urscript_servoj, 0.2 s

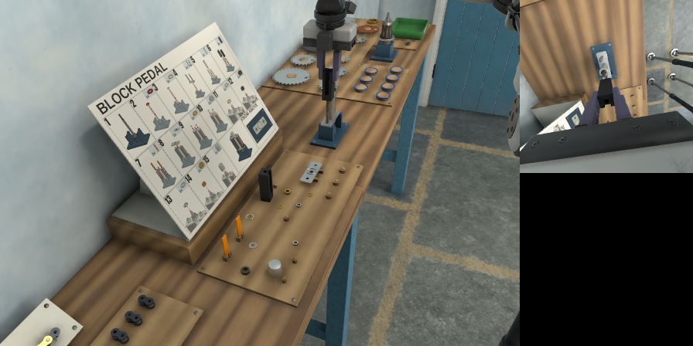R joints 84 102 -87 97 102 -92 102, 667 -301 183, 0 -1 -100, -100 -2 0, 24. Torso joints 687. Camera 354 624 643, 39 -69 -61, -89 -45 -7
servoj([1.4736, 1.7840, -1.5177, 1.6941, 1.7771, -1.6011, 1.7781])
rq_move(200)
set_torso([0.687])

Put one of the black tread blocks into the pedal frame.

servoj([1.4749, 1.7723, -1.5357, 1.7026, 1.7626, -1.5824, 1.7815])
rq_move(211)
